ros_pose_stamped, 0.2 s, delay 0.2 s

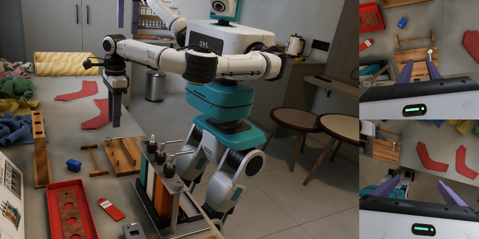R 330 -282 1194, 0 0 -100, 0 -100 0, 128. L 487 -6 923, -1 0 -100, -11 -99 0, 44. Base. Camera 844 889 1362, -53 -75 -40, -84 53 10
right_pose: {position: {x: 0.3300, y: -0.2823, z: 1.1945}, orientation: {x: 1.000, y: 0.000, z: 0.000, w: 0.001}}
right_gripper: {position: 0.1280}
left_pose: {position: {x: 0.4869, y: -0.0064, z: 0.9233}, orientation: {x: -0.998, y: 0.057, z: 0.003, w: 0.001}}
left_gripper: {position: 0.0438}
base: {forward: 0.0000, left: 0.0000, turn_left: 0.000}

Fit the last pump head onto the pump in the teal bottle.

right_pose: {position: {x: 0.3299, y: -0.2824, z: 1.1944}, orientation: {x: 1.000, y: 0.000, z: 0.000, w: 0.000}}
left_pose: {position: {x: 0.4890, y: -0.0582, z: 0.8591}, orientation: {x: -0.998, y: 0.061, z: -0.002, w: -0.001}}
base: {forward: 0.0001, left: 0.0000, turn_left: 0.000}
